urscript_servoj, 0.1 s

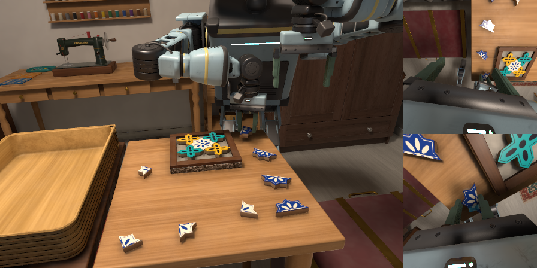R joints 118 19 -96 120 -98 86 -69, 368 -27 39, 1 -1 -100, -15 -99 1, 37. L joints 137 24 -86 89 -76 101 -113, 526 99 241, -1 1 -100, 0 -100 -1, 110. Torso joints 330. Base. Camera 1227 -52 432, -89 -14 -43, -13 99 -5
servoj([2.0575, 0.3255, -1.6777, 2.0950, -1.7024, 1.5049, -1.2117]) # right
rq_move(168) # right
servoj([2.3942, 0.4253, -1.4952, 1.5582, -1.3282, 1.7611, -1.9761]) # left
rq_move(0) # left
set_torso([0.330])
set_base([0.000, 0.000, 0.0000])

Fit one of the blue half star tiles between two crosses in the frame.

servoj([2.1077, 0.3966, -1.6261, 2.1140, -1.6302, 1.5380, -1.2963]) # right
rq_move(194) # right
servoj([2.3942, 0.4244, -1.4954, 1.5575, -1.3283, 1.7612, -1.9759]) # left
